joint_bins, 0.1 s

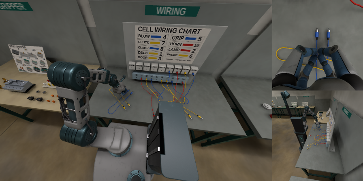R joints -2 98 22 120 8 19 154, 133 -406 65, -17 -30 -94, -29 93 -25, 9, tips 0 -14 157, 15 0 157, 0 14 157, -14 0 158. Torso joints 592. Base. Head -83 52. Camera -51 88 737, 7 -62 -78, -99 -12 0

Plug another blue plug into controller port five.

127 128 128 128 130 124 128 15 128 128 128 128 128 128 128 128 128 128 128 128 128 128 128 128 128 128
